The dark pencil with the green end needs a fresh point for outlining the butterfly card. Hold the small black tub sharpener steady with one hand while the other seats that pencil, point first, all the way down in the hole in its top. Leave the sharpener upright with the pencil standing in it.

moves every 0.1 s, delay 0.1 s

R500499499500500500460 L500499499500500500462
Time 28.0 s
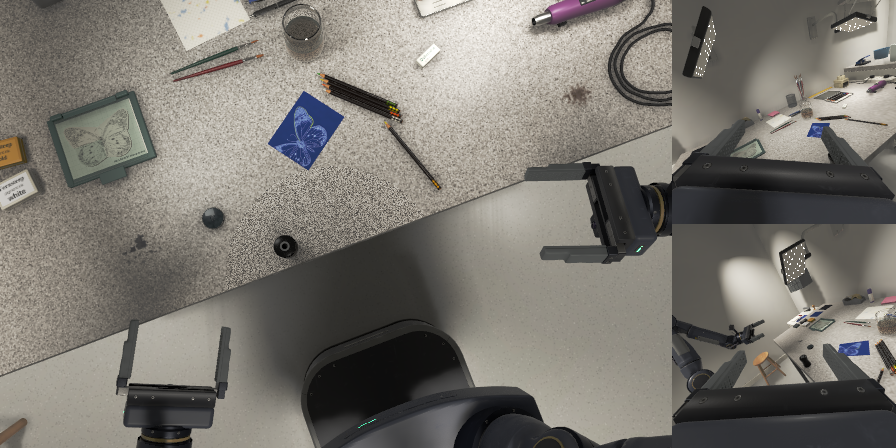C584 R566671270400507500503543590110e622622206 L449683234511507599593535488110e463615136

R498502502500500499460 L501502500499501500500
R495507508501500496460 L502506501498502500500
R488515518501501491500 L504514505495505499500
R480524529501501487460 L506523508492508499500
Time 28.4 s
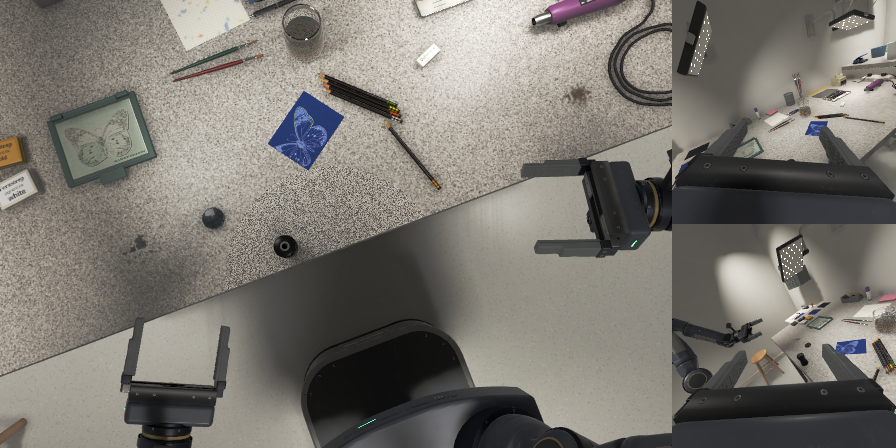C584 R565673273401512500505542590101e623623207 L450685235513510599592535484096e462615137

R475531537502501484460 L508529510489510499500
R473536542503502482460 L509532512488511498500
R472538544503503481460 L510533512488511498500
R471540545502503480461 L510535512488511499500
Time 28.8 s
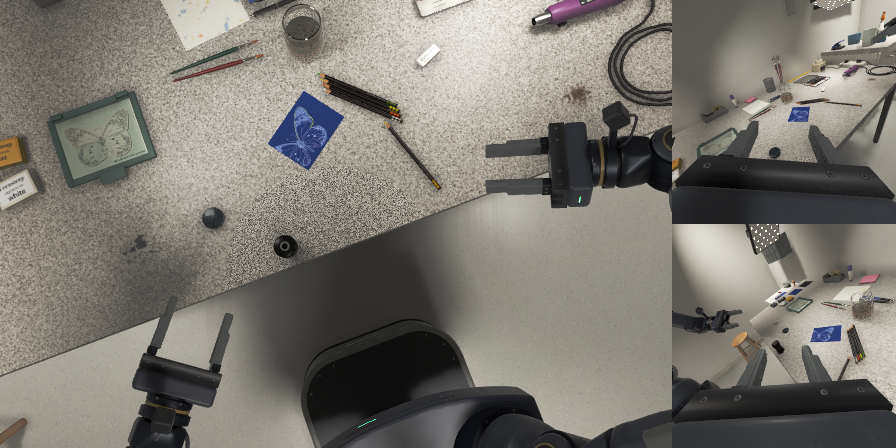C584 R554687290406535502516537591043e621628219 L453698240528525593589529465072e455618145

R471540544502502480500 L511534512488511499500
R471540542502502481500 L512532513488511498500
R472541540503503481500 L512531512488511498500
R472542539503503481500 L513531512488511499500
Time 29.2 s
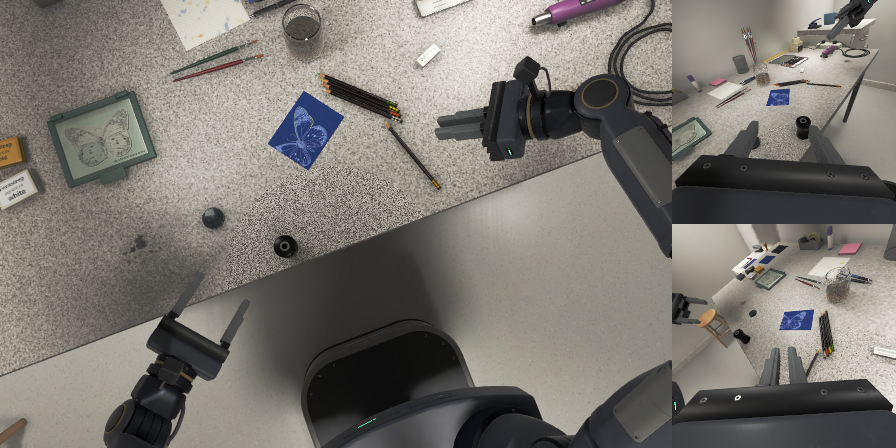C584 R541706310420560505528529592011e610637236 L458714246544540581582518446072e447624157

R471543538503502481500 L514531513488511499500
R471545537503502482500 L514530514489511499500
R472544532502502484500 L514527513490509499500
R473543527502502486500 L515525512492507499500
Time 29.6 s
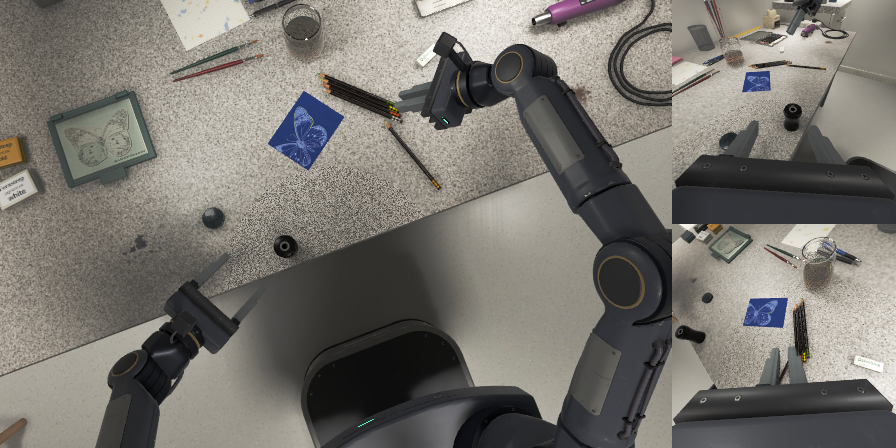C584 R529725326439579509536517592011e590649249 L464727252557551564572506431072e444631171

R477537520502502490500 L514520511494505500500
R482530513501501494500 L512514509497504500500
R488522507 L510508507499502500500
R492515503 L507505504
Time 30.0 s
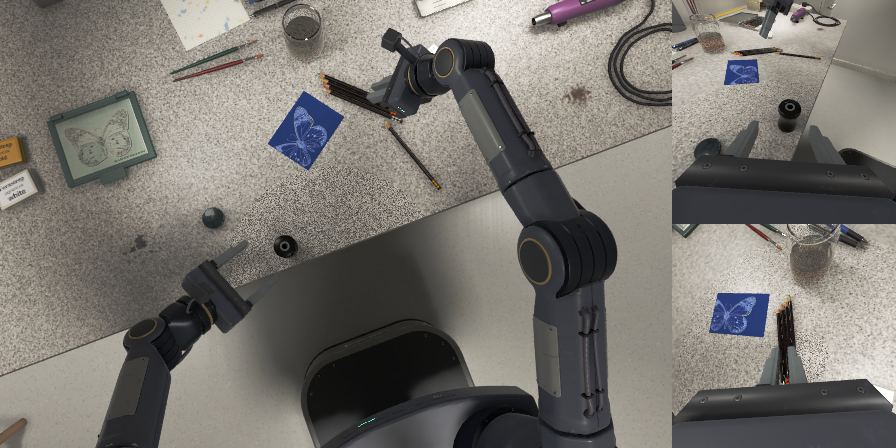C584 R519740334450586511539511591011e574665256 L469735257562556556567500426072e443636181

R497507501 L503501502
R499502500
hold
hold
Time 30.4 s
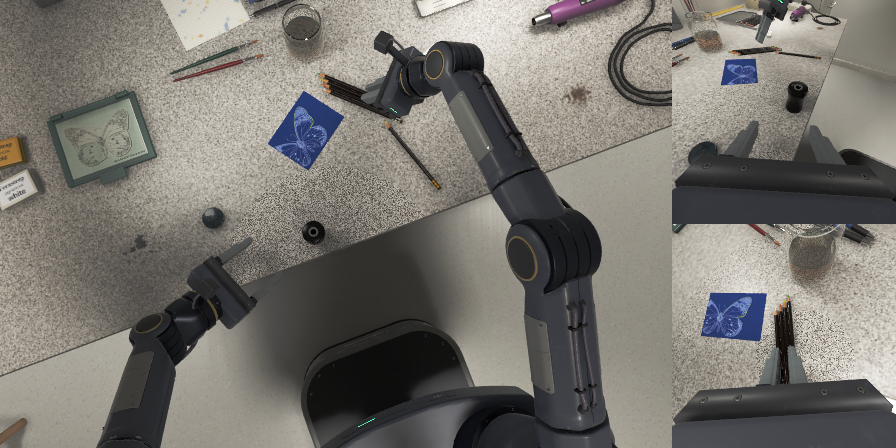C584 R517743335450586511539511591011e571669257 L471736258562556556567500426072e443638183

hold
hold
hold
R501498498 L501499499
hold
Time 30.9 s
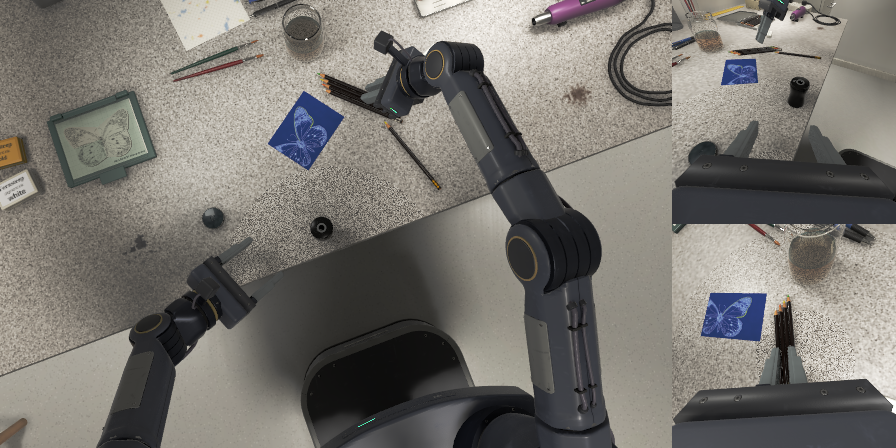C584 R517743335450586511539511591011e571669257 L471736258561556556567500426072e443638183

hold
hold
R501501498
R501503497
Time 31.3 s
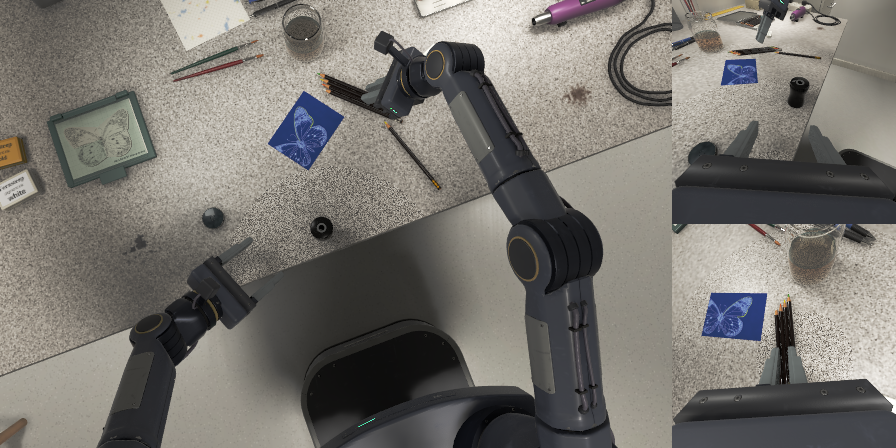C584 R517743335450586511539511591011e572669257 L471736258561556556567500426072e443638183

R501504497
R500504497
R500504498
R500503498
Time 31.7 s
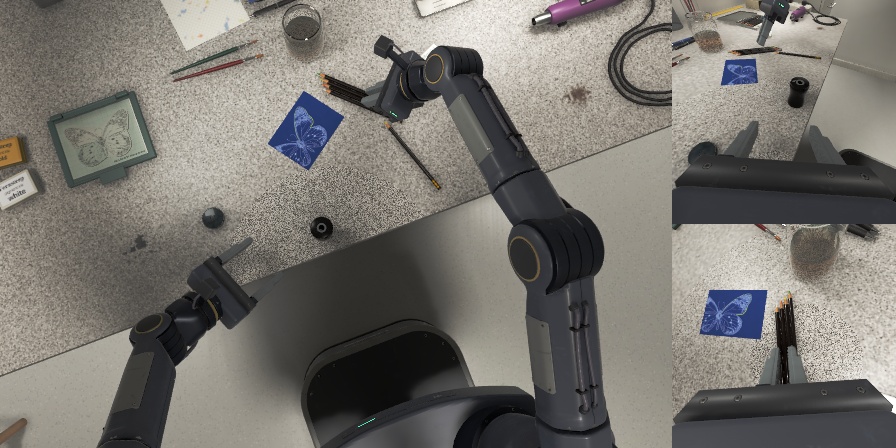C584 R517745334450586511539511591011e572669257 L471736258561556556567500426072e443638183

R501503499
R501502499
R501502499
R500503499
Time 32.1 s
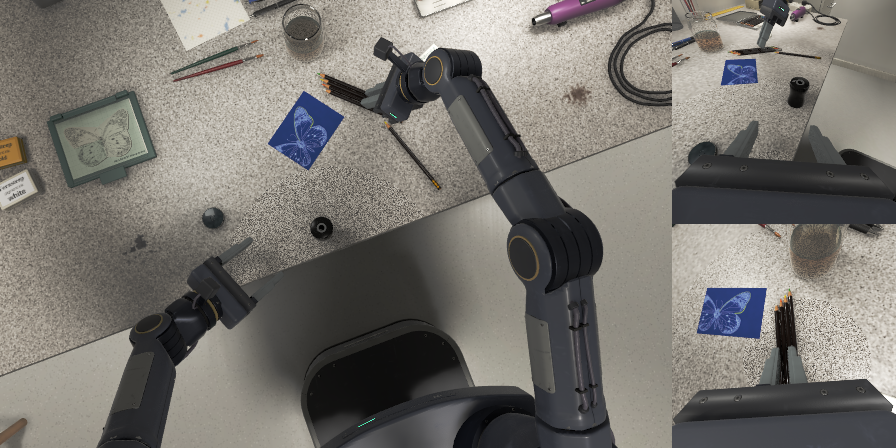C584 R518746334450586511539511591011e572669257 L471736258561556556567500426072e443638183

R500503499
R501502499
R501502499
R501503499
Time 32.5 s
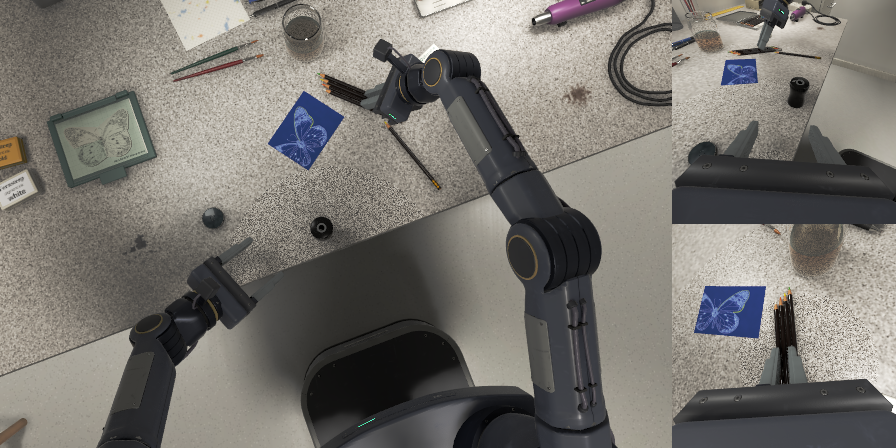C584 R517748334450586511539511591011e572670258 L471736258561556556567500426072e443638183

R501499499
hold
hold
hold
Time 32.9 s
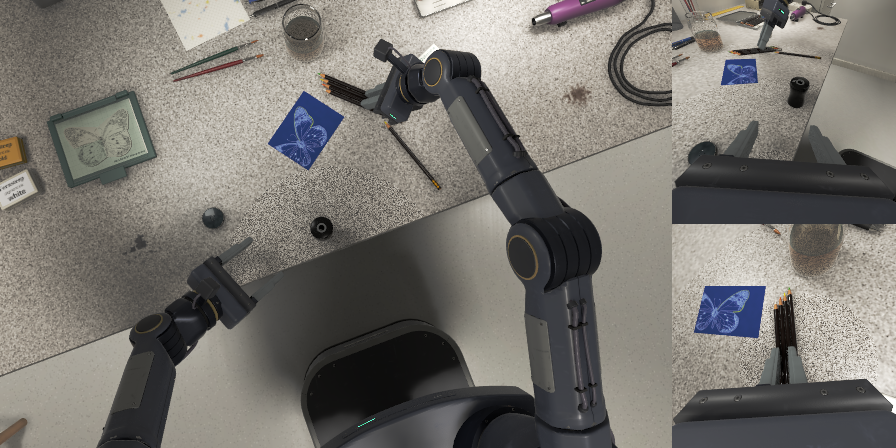C584 R518748334450586511539511591011e572670258 L471736258561556556567500426072e443638183

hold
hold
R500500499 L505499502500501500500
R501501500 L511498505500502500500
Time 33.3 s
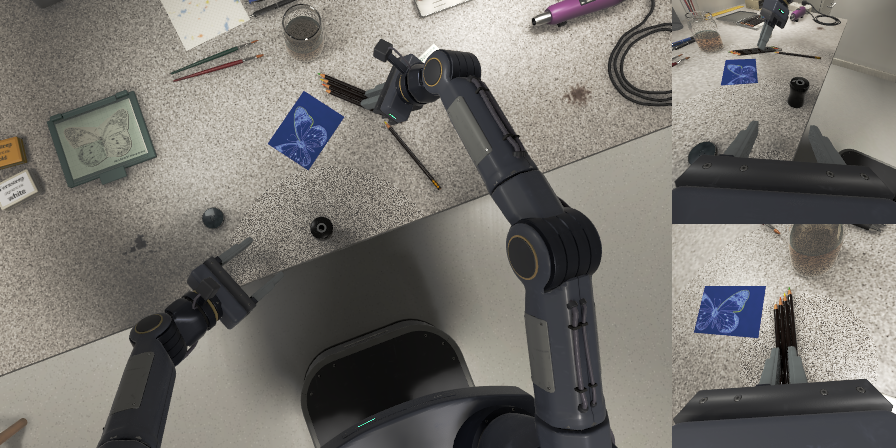C584 R518748334450586511539511591011e572670258 L471736258562556555567500425072e444638183

R502501503 L520498509500504500500
R503501506 L528499513500504500500
R504501507 L532502516500504500500
R504501508 L533505517500505500500
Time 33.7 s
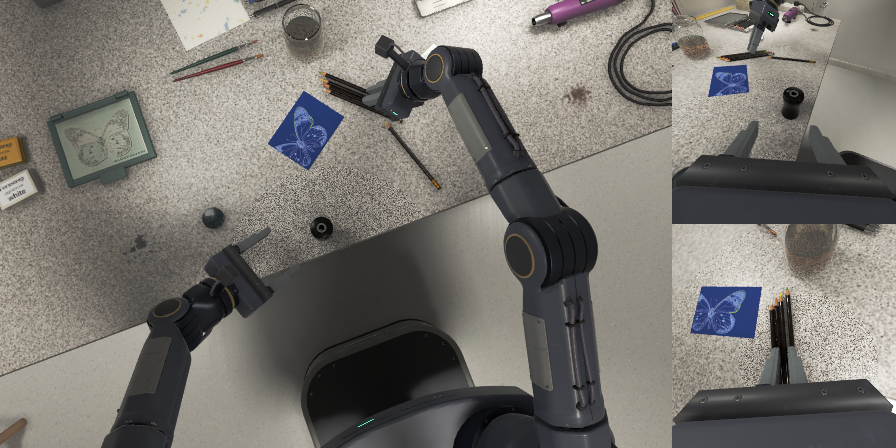C584 R518748336450586511539511591011e572672258 L480736263564556552563500422072e446638187

R504501508 L531509517500505500500
R504502507501500499500 L528512516500504500500
R503503505503500499500 L523513514501503500500
R502503503504500498500 L518512510501503500484
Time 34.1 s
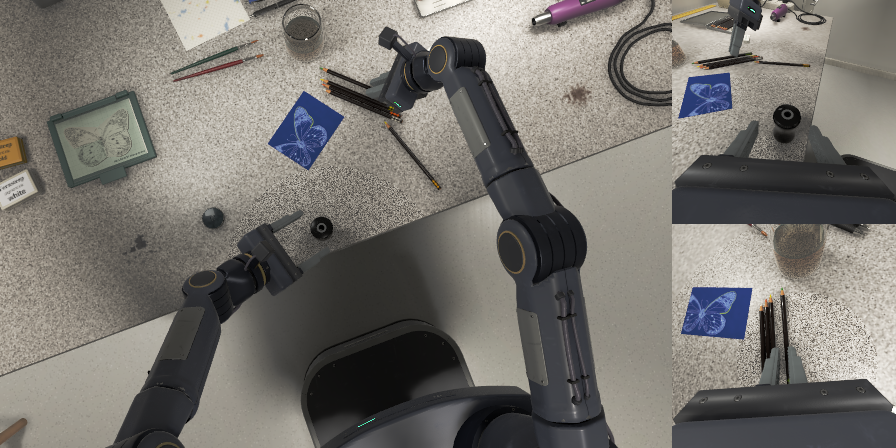C584 R520748340451586512539509591011e571678259 L493741270568556547557500418072e449643196

R501502502506500498500 L512508506
R501501501507500497489 L507504503500500500460
L503502501500500500460
L501500500500500500460
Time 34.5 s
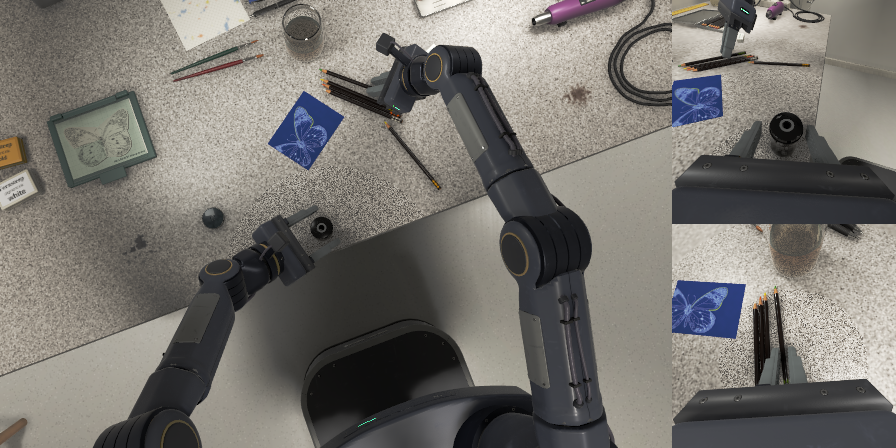C584 R521750341454587519540501592011e571674259 L498744273569556546556500417055e451647200

L500499499500500500460
L500499499500500500463
hold
hold
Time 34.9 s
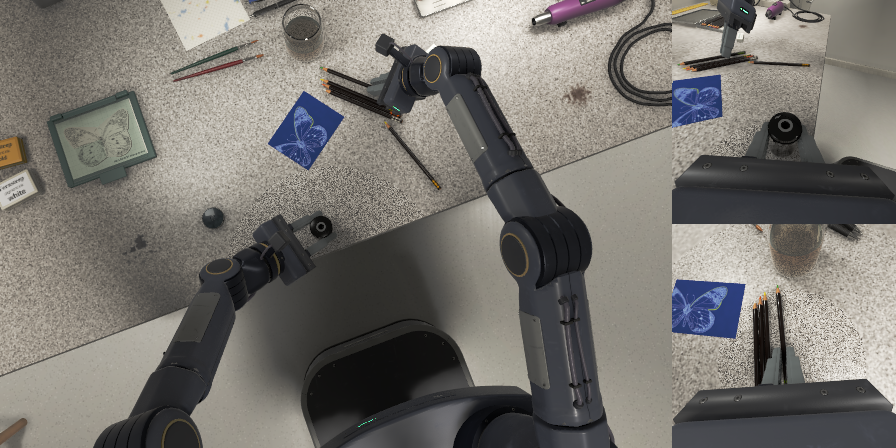C584 R521750341454587519540501592007e571674258 L498744273569556546556500417037e451648201

hold
R501495498
R502489497 L500500499
R502480494503497499500
R502472491506493497500
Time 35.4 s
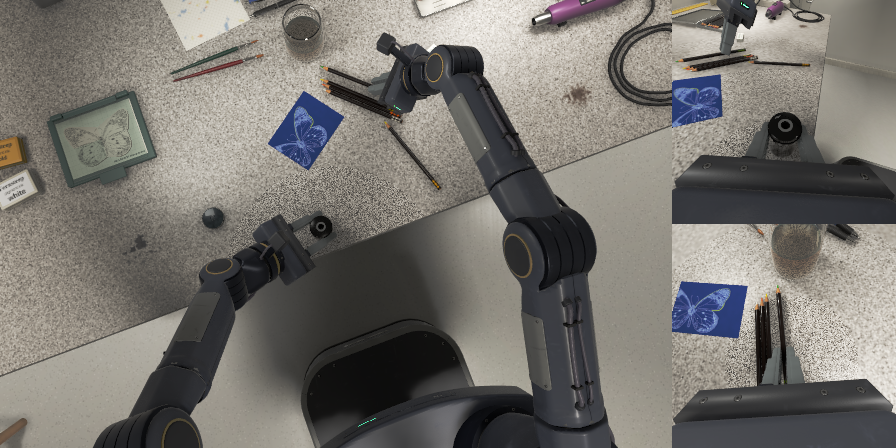C584 R521745340454587520538499592007e572669257 L498744273569556546556500417037e451648201

R501466487512487495500
R499465483518481493500
R497464478523475491500
R494468475526471490500
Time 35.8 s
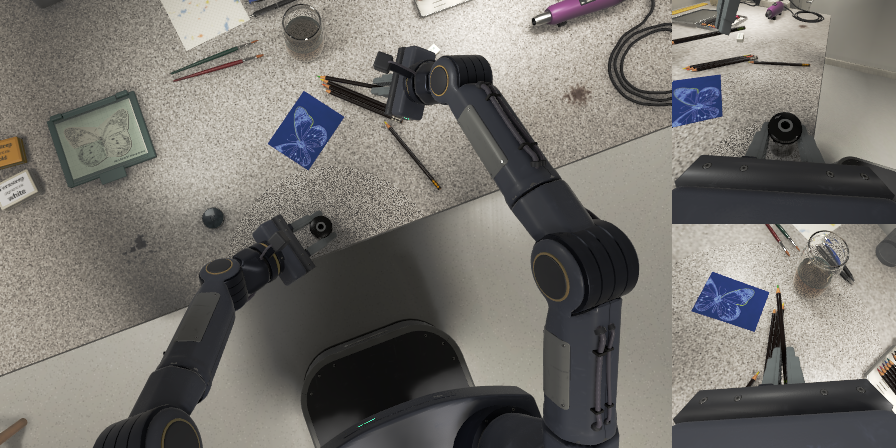C584 R521731333456585530511472595007e575650249 L498744273569556546556500417037e451648201

R492468473529469489500
R491471472529469489500
R489472469529468488500
R489475468528469488500
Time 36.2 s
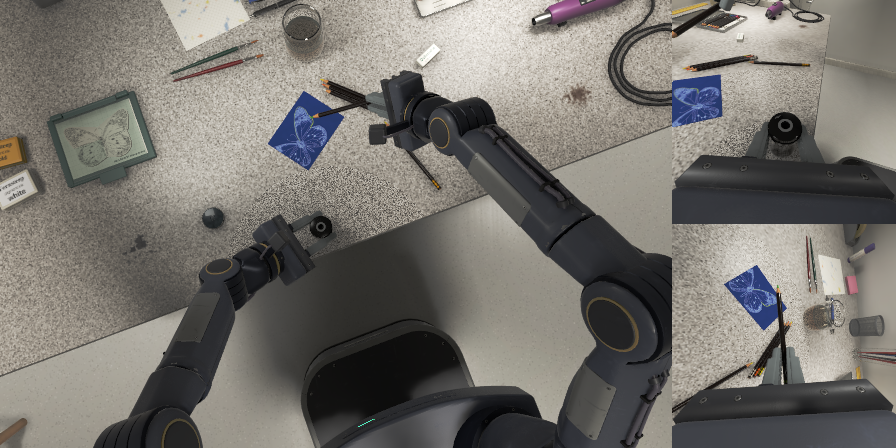C584 R516718321453576544462437568007e583635238 L498744273569556546556500417037e451648201

R488477467528470489500
R487478466528469489500
R486480465528469489500
R485481464529469489500
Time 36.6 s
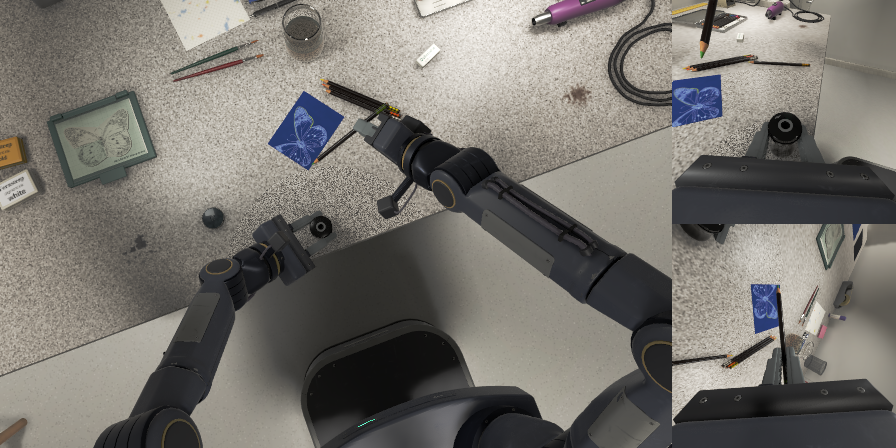C584 R511709307443565550431429512007e592628231 L498744273569556546556500417037e451648201

R485483464528469490500
R484484462528469489500
R484487461529469489500
R484490460529469489500
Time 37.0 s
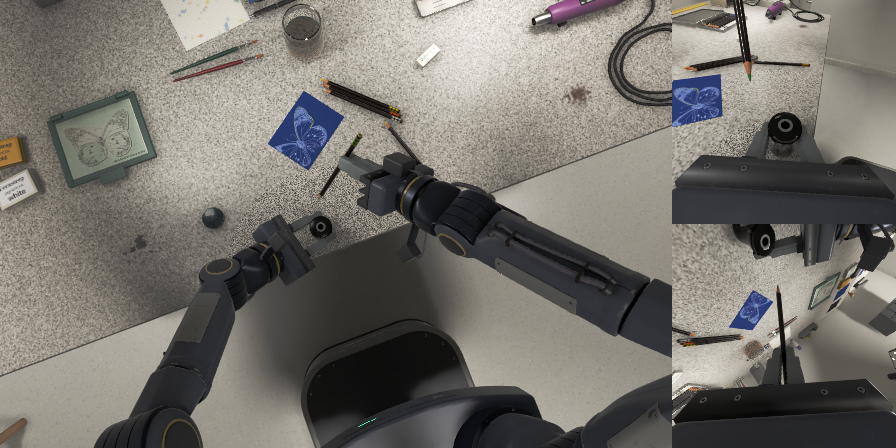C584 R504703293431555547427446458007e598627228 L498744273569556546556500417037e451648201

R486493464527470490500
R487497467525472490500
R489501472521476492500
R490504476518480494500
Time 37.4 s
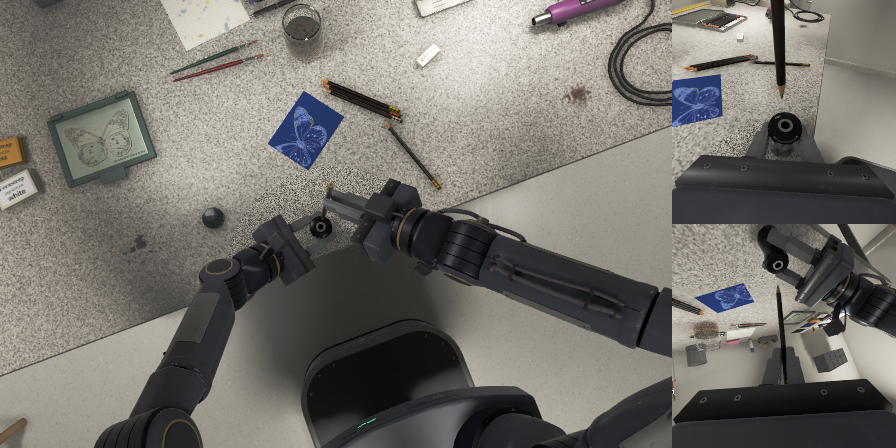C584 R498701278421550536450482415007e604628228 L498744273569556546556500417037e451648201

R494507483512488496500
R496509488507493497500
R498508494
R499506498500499500500
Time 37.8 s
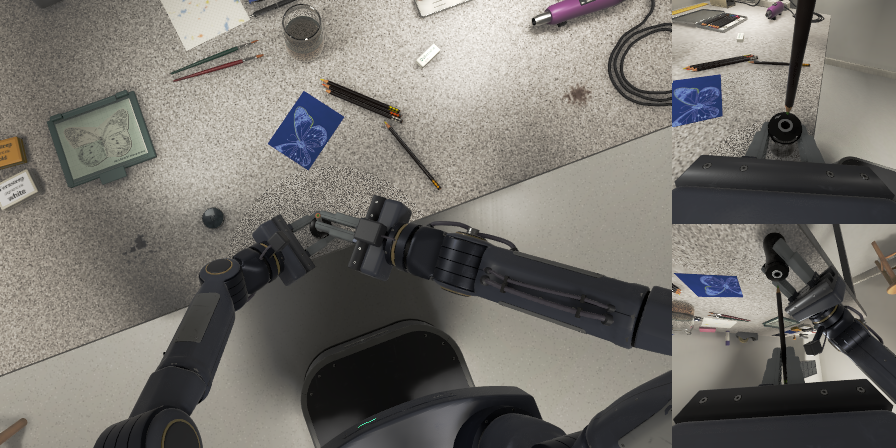C584 R496704271419550530465499406007e603629230 L498744273569556546556500417037e451648201

hold
R501500499500500500500
hold
hold
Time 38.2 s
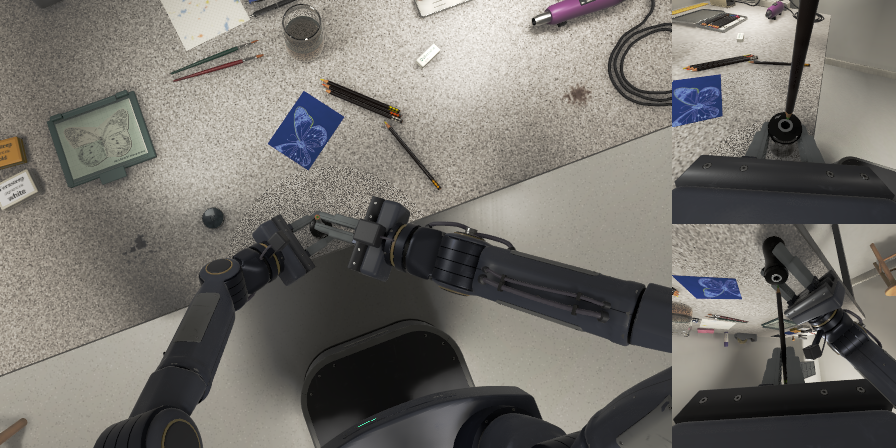C584 R496705271418550529466499406007e603630231 L498744273569556546556500417037e451648201

R500502500e495499501
R499506500e493500502
R499508500e493501503
R501508500e494501503
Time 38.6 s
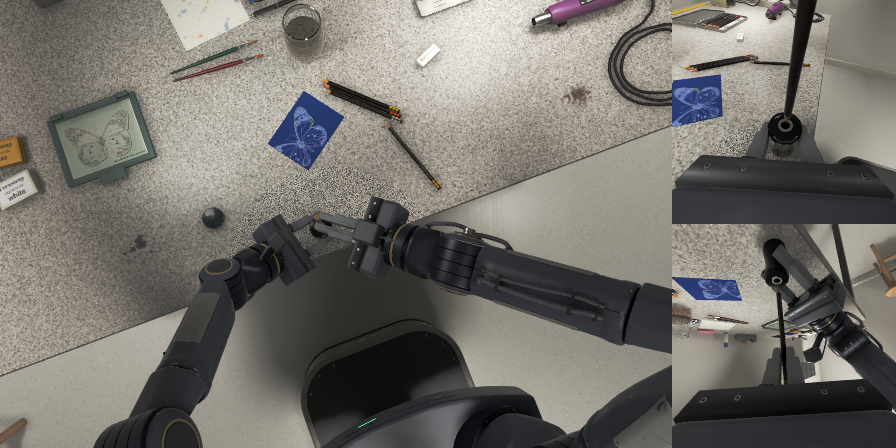C584 R495707271418550529465499406007e601630231 L498744273569556546556500417037e451648201

R500509499e493501503
R500511499e492502504
R500510499e492502504
R501509499e493502503
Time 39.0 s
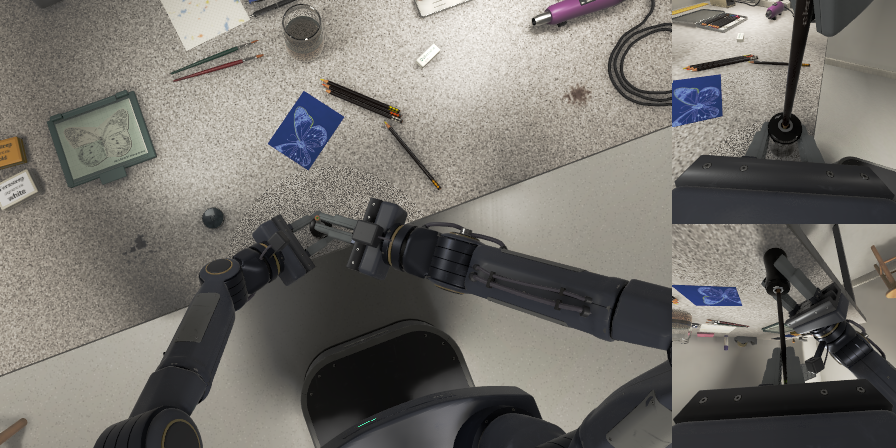C584 R495712271418550529466499406007e598630232 L498744273569556546556500417037e451648201

R501508499e494502503
R500507499
R500506499
R500504499
